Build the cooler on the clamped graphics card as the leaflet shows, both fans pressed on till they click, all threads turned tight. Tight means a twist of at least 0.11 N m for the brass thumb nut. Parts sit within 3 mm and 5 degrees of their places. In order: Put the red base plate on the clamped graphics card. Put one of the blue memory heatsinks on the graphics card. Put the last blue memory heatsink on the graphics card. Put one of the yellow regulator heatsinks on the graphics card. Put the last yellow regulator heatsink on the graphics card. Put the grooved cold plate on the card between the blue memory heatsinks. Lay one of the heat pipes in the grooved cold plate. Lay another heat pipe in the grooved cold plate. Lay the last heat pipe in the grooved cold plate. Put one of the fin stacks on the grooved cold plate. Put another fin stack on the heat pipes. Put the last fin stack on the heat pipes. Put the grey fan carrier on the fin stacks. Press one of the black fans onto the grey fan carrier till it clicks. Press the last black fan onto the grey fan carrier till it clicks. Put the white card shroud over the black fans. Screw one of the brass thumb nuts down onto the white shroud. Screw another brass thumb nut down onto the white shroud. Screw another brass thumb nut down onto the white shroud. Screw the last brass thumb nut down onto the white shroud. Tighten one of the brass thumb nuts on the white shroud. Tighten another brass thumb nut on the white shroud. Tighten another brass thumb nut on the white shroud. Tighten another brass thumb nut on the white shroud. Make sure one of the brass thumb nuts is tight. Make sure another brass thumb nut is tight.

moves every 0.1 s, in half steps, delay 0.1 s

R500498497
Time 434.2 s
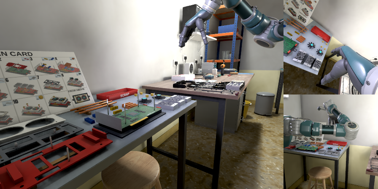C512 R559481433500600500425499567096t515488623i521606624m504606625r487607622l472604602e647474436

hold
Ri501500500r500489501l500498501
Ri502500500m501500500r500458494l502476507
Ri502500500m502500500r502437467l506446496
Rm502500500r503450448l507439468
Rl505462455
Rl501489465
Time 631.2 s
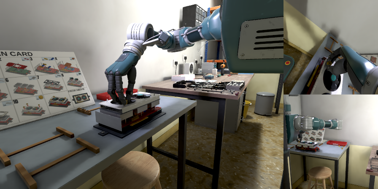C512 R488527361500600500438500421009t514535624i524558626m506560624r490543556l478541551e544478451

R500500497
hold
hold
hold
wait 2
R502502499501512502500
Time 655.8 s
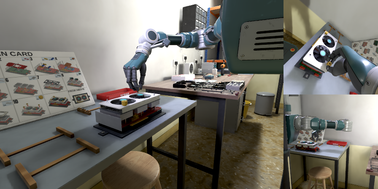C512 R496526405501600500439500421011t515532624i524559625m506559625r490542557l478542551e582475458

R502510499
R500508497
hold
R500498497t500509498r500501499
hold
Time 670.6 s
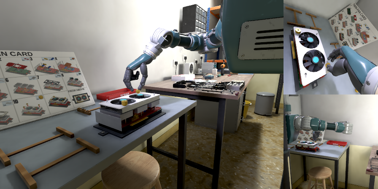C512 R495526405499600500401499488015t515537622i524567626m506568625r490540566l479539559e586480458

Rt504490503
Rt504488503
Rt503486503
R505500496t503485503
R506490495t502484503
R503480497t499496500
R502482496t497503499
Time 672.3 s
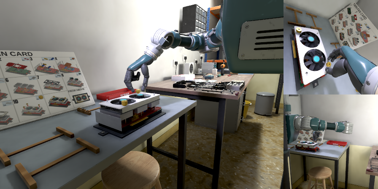C512 R496526405499600499401499488026t515526625i524567626m506568625r490540566l479539559e587479458

R498474534501490502500
R496490568500484500500
R494506596500478500500
R493516604500476500500
R491522609500474500500
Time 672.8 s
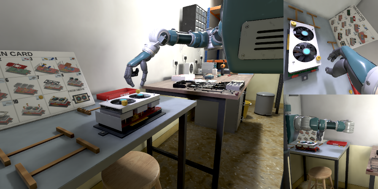C512 R495524422499600499403499474026t515526625i524567626m506568625r490540566l479539559e595476457

R491522609500474500500
R491522609503474500500
R493522607503474500500
R492520606501474502500
R492522606500474500500
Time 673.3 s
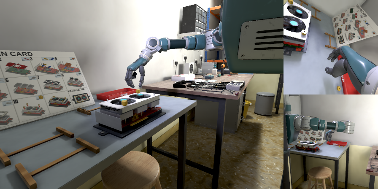C512 R492530449499600499411499454026t515526625i524567626m506568625r490540566l479539559e593478457

R493522607501474502500e450514507
R492522606503474500500e443514505
R494522596503476500500e435516504
R495526579503480500500
R498524555501486502500
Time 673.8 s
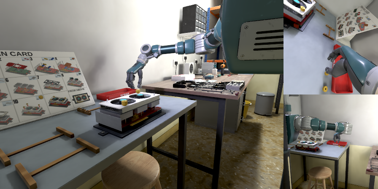C512 R490536474499600499423499437026t515526625i524567626m506568625r490540566l479539559e580482458

R499520530501490502500
R499512511
hold
R502498499
hold
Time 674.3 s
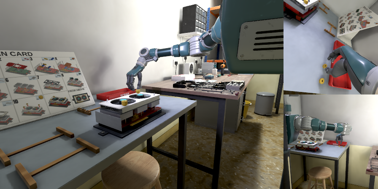C512 R489539479498600499426498433026t515526625i524567626m506568625r490540566l479539559e576483458

hold
hold
R502510499502500499500
R500520500
R500532500500500497500
R500534497
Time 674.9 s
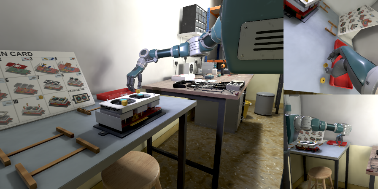C512 R489542479499600500426499433026t515526625i524567626m506568625r490540566l479539559e575485457

R502532496
R502522496
R500510497
R500502497
hold
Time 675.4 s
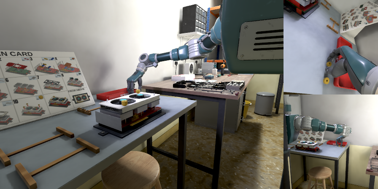C512 R489547479500600500426500433026t515526625i524567626m506568625r490540566l479539559e574487457

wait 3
R502496499
hold
hold
R502498496
hold
hold
Rt500505500i500495500m500495500
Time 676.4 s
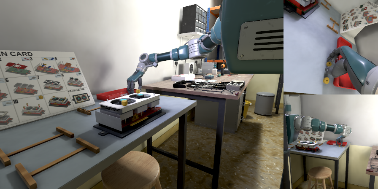C512 R490547479500600500426500433026t515526625i524567626m506568625r490540566l479539559e574487457

hold
Rt500505500i500494500m500495500
Rt500505500i500494500m500495500
Rt500505500i500494500m500495500
Rt500505500m500495500
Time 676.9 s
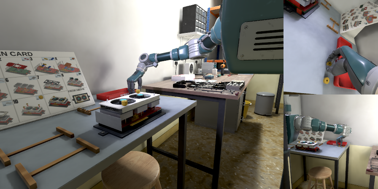C512 R490547479500600500426500433012t515532625i524559626m506560626r490540566l479539559e574487457

Rt500504499i500498499m500499499
Rt501509497i499497498m500498498r500500498l500500499
Rt501513495i499495497m500496497r500500497l500500497
hold
R500488497i499493499m500494498r500500497l501500497
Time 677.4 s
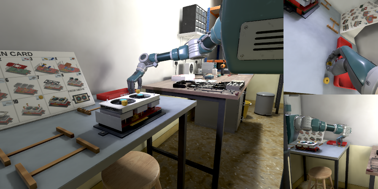C512 R490547479500600500426500433010t515535624i524558625m506560625r490540563l479539557e574487457

R500472497500498500500t501510497i499494499r500500497
R505454482500490500500l501501498
R511442455500480500500m499493497r500500497l500500498
R519444425500470500500e530478503
R523454402500464500500i498494498r500501497l500500498e534478502
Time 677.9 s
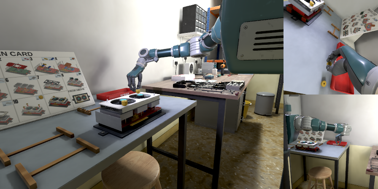C512 R492537472500600500434500425009t515534624i524557626m506560625r491540559l479539554e578483458

R527466388500462500500
R529472384500462500500
R529476384499462498500r499501499l500501499
R529478384499462498500
R529478384499462498500
